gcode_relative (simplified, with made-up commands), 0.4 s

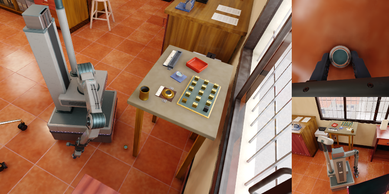R -38 -332 19, -40 -5 -91, -14 99 1, 39. Base. Camera 423 -1013 1516, 5 68 -73, 100 2 9

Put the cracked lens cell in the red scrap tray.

G91 G1 X2.3 Y-4.0 Z37.1 A0.0 B0.0 C0.0 S0.0
